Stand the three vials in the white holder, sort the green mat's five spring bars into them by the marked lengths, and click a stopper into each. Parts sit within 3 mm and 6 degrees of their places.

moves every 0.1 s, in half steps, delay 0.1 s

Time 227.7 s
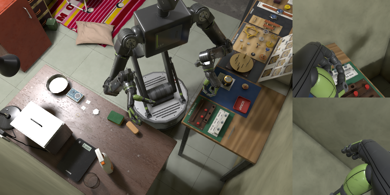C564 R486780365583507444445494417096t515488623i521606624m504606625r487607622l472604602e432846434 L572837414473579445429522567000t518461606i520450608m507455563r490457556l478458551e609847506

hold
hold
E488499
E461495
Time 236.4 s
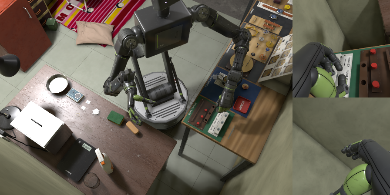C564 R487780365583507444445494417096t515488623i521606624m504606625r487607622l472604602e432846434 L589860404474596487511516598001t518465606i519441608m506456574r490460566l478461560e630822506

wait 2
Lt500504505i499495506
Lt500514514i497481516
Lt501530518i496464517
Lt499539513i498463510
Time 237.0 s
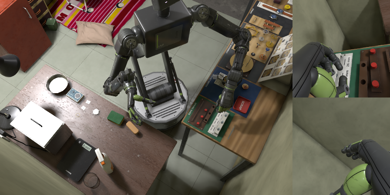C564 R487780365583507444445494417096t515488623i521606624m504606625r487607622l472604602e432846434 L589860405474596487511516598008t518469612i517435615m506456574r490460566l478461560e630822506

Lt500531505i500472500
Lt497520499
hold
hold
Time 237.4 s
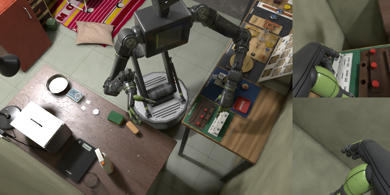C564 R487780365583507444445494417096t515488623i521606624m504606625r487607622l472604602e432846434 L589860405474596487511516598069t517510624i515395624m506456574r490460566l478461560e630822506

L490502503500502490500t499492501i500506501
L484508506499506480500t500485501i500512501
L474512509498510472500t500486501i500512501
L470514511500510466500i500508499e494502481
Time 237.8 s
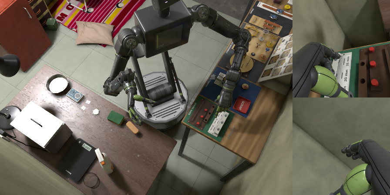C564 R487780365583507444445494417096t515488623i521606624m504606625r487607622l472604602e432846434 L587861405483598488515515598057t515503624i515405626m506456574r490460566l478461560e629823504

L469516513499510463500i500509499
L469516513499510463500t500498498i500511500
L469518513499510463500t500490499i500513500
L469518513498510464500t500488500i500513500
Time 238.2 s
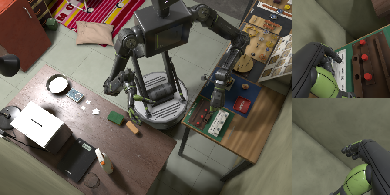C564 R487780365583507444445494417096t515488623i521606624m504606625r487607622l472604602e432846434 L583865407505599488525510596045t515496624i515415625m506456574r490460566l478461560e627824501

L469518513498512464500t500488500i500512500
L469518513498512464500t500490500i500510500
L476514510499508470500t500491500i500505500
L481512509501506478500t500491500i500504500
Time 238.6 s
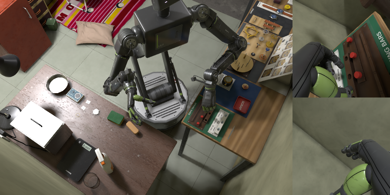C564 R487780365583507444445494417096t515488623i521606624m504606625r487607622l472604602e432846434 L577870410533593485536503593022t515481624i515431625m506456574r490460566l478461560e622829494

L491506506499504487500t500499500i500505499
Lt500498500i500501500
Lt500498500i500503500
Lt500493499i500505499m500500498r500500498l501500498
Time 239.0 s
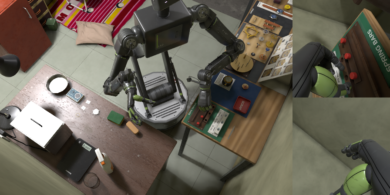C564 R487780365583507444445494417096t515488623i521606624m504606625r487607622l472604602e432846434 L575871410540590484538500593016t515476624i516434625m506456574r490460566l478461560e621830493

L500500503t500498500i500501500m499500500r499500500l501500500
L500510503t500498500i500498500m500500501r500500501
L502520504500500503500i499497501r500500501l500500501
L502524504
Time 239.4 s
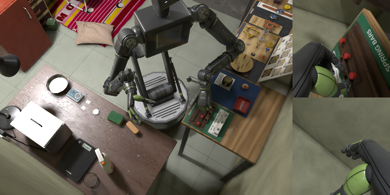C564 R487780365583507444445494417096t515488623i521606624m504606625r487607622l472604602e432846434 L575872410540590484538500593011t515473624i516436625m506457574r490460566l479461559e620830493

L502522504
L502514504
hold
hold
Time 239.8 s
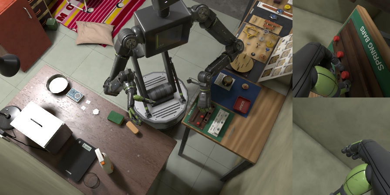C564 R487780365583507444445494417096t515488623i521606624m504606625r487607622l472604602e432846434 L576877411539591484538500593012t515472624i515434626m506457574r490460566l479461560e620832495

Lt500495500i501506500
hold
Lt500495500i501506500
Lt500496500i501507500
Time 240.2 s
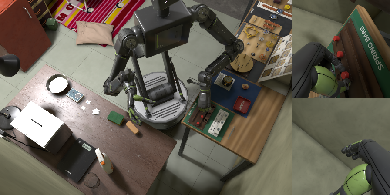C564 R487780365583507444445494417096t515488623i521606624m504606625r487607622l472604602e432846434 L576877411539591484538500593005t515468624i516439626m506457574r490460566l479461560e620832495

Lt499500500i500503499
Lt500496499i501507498m500500499r500500499l500500499
Lt500492497i501510496m500500497r500500497l501500497
Lt501491497i501509497
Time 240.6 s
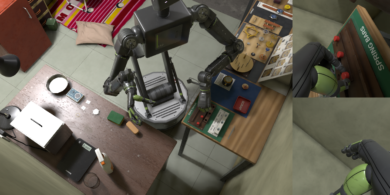C564 R486780365583507444445494417096t515488623i521606624m504606625r487607622l472604602e432846434 L576877411539591484538500593005t515468625i516441626m506456574r490460566l478461559e620832495

Lm500500497r500500497
Lt500495499i501506499m500500497r500500497l500500498
Lm500500497l500500498
Lm500500497r500499498l500499498
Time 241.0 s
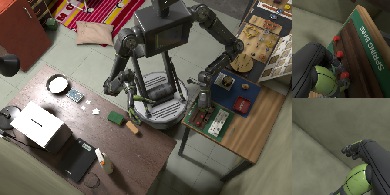C564 R486780365583507444445494417096t515488623i521606624m504606625r487607622l472604602e432846434 L576877411539591484538500593004t515467624i516440626m507456570r490460561l479461556e620832495

Li501506498
L500496503
L503480500
L510462492
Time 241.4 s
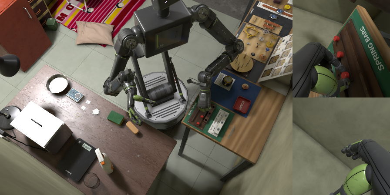C564 R487780365583507444445494417096t515488623i521606624m504606625r487607622l472604602e432846434 L576875410539591484537500593004t515467624i516441626m507456568r490459560l479460554e620831495

L528456473
L547462454
L559468441e513464475
L558472438
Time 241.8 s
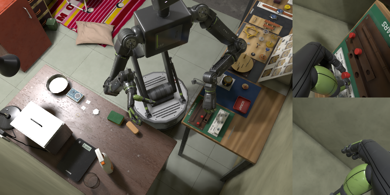C564 R487780365583507444445494417096t515488623i521606624m504606625r487607622l472604602e432846434 L584868402539591484537500593004t515467624i516441626m507456568r490459560l479460554e623825491

L556472441
L549476451
L539490466t501494498i501507498
L527504480t501493498i501508498m500500499r500499499
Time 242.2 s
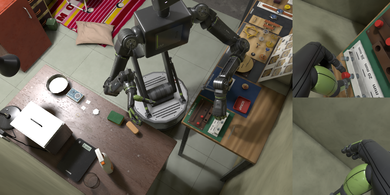C564 R487780365583507444445494417096t515488623i521606624m504606625r487607622l472604602e432846434 L595863391538591484538500593004t515467624i516441626m507456568r490459560l479460554e623821487

L513506492t501492498m500500498r500499498l500499499
Lt501495499i501506498
Li501505498
Lm500500501r500500501l500501501
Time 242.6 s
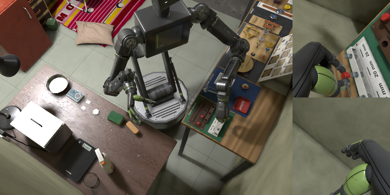C564 R487780365583507444445494417096t515488623i521606624m504606625r487607622l472604602e432846434 L597864389538591484538501593004t515468624i516441626m507456566r490458559l478459553e623821486

hold
L501502498
L501504496500502500500
L501506496
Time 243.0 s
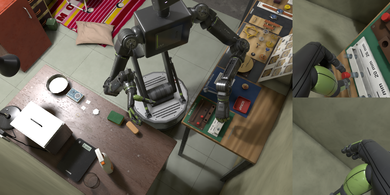C564 R487780365583507444445494417096t515488623i521606624m504606625r487607622l472604602e432846434 L597865389538591484538501592004t515468624i516441626m507456567r490458560l478460555e623821486

L504506498
L503508500
L500508503
hold
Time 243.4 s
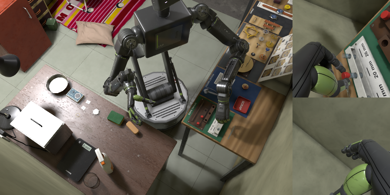C564 R487780365583507444445494417096t515488623i521606624m504606625r487607622l472604602e432846434 L597867388538591484538501592004t515468624i516441626m507456567r490458560l478460555e622822486

hold
hold
Lt500497499i500503499
Lt499500500i500501500
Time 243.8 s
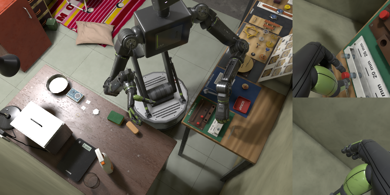C564 R487780365583507444445494417096t515488623i521606624m504606625r487607622l472604602e432846434 L597867388538591484538501592005t515468624i516441626m507456567r490458560l478460555e623822486

Lt500502500i500498500
Lt500504500i500496500
Lt501505500i500495500
Lt500503500i499495500m500500501r500500501
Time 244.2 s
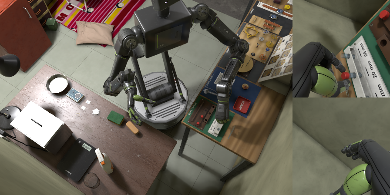C564 R487780365583507444445494417096t515488623i521606624m504606625r487607622l472604602e432846434 L597867388538591484538501592009t515470624i516438626m507456567r490458560l478460555e623822486

Lt500501500m500501503r500501503l500500502
Lm500501504r500502503l501501504
L495490504t500501500i500499500m500501504r500502503
L485474507r500500502
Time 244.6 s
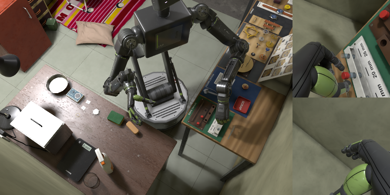C564 R487780365583507444445494417096t515488623i521606624m504606625r487607622l472604602e432846434 L597867388538591484538500592012t515473624i515434626m507457571r490460563l479461557e623822486

L461476517498500499500m499500502r500500502l500500502
L431498529m499499502
L409520539r500500502
L404528540500498500500
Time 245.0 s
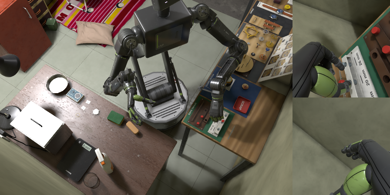C564 R487780365583507444445494417096t515488623i521606624m504606625r487607622l472604602e432846434 L584866394539591483538501592014t515473624i515433626m506457574r491460565l479461560e620825485

L414526535e469532488
L433520529e475524490
L457512519e483516493
L480506511e492508497
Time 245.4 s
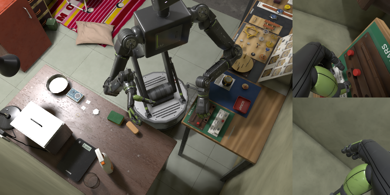C564 R486780365583507444445494417096t515488623i521606624m504606625r487607622l472604602e432846434 L569871399539591484538501593014t515473624i515433626m506456574r491460566l479461560e614831483

L498500503
hold
hold
hold
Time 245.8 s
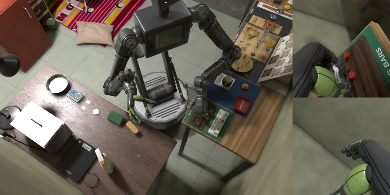C564 R486780365583507444445494417096t515488623i521606624m504606625r487607622l472604602e432846434 L569871400539591484538500593014t515473624i515433626m506456574r491460566l479461560e614831483

hold
hold
L503498502
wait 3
L499508502t500499500i500501500
L499518502
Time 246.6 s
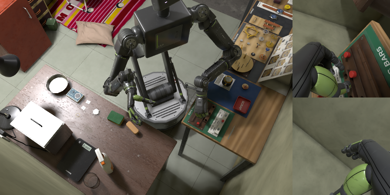C564 R486780365583507444445494417096t515488623i521606624m504606625r487607622l472604602e432846434 L569871400539591484538501593014t515473624i515433626m506456574r491460566l479461560e614831483

L498524503
L498520503
L499512502
hold
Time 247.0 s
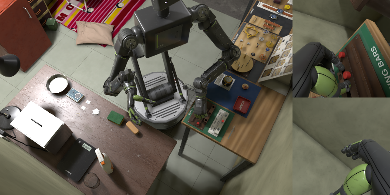C564 R486780365583507444445494417096t515488623i521606624m504606625r487607622l472604602e432846434 L569876400539591484538500593012t515473624i515434626m506456574r491460566l479461560e613833484

hold
Lt500495500i500506500
hold
Lt500495500i500507500
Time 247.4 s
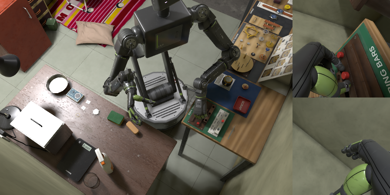C564 R486780365583507444445494417096t515488623i521606624m504606625r487607622l472604602e432846434 L568877399539591484538500593007t515469624i516438626m506456574r491460566l479461560e613833484

Lt500496500i501507500
Lt499500500i501504500
Lt500496499i501506498r500500499l500500499
Lt500491497i501510496m500500497r500500497l501500497
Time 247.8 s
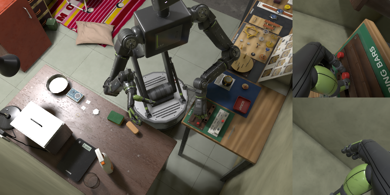C564 R486780365583507444445494417096t515488623i521606624m504606625r487607622l472604602e432846434 L568876399539591484538501593005t515469625i516440627m506456574r491460566l479461560e613833484

Lt501490497i501509496
Lt501489497i501510497r500500497
Lm500500497r500500497l501500497
hold
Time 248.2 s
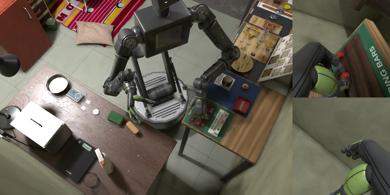C564 R486780365583507444445494417096t515488623i521606624m504606625r487607622l472604602e432846434 L568877399539591484538500593004t515467624i516441626m506456571r491460562l479461556e613833484

Lt501491498m500500497r499500497
Lm500500497r499500497l500500498
L503494502
L508476503m500500497r500499497l500500498
